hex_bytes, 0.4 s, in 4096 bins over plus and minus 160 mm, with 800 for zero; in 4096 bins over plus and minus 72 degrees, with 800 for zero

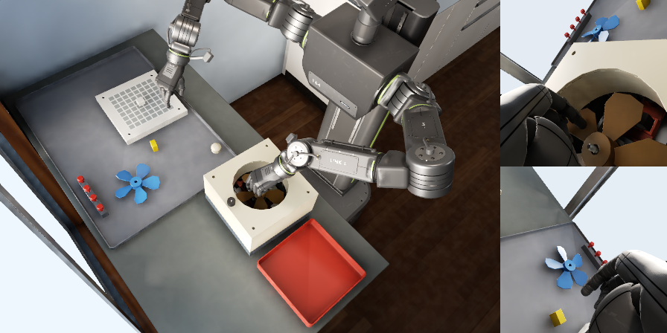R -178 931 802, 0 100 0, -53 0 -85, 32, tips 13 9 104, 12 69 105, 6 37 62, -8 34 55, -17 33 50. L 78 1020 562, 0 100 0, 98 0 19, 31, tips 13 -9 104, 13 -69 105, 5 -36 62, -8 -33 56, -18 -33 50. Base. Camera 1138, 4 85 52, 100 -5 0

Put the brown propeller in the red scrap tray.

8008008008008008009B78008008008008008008008008008008008008008008008178058A77FE80080ECA27FF775800800886800800800800800800800800800800800800800
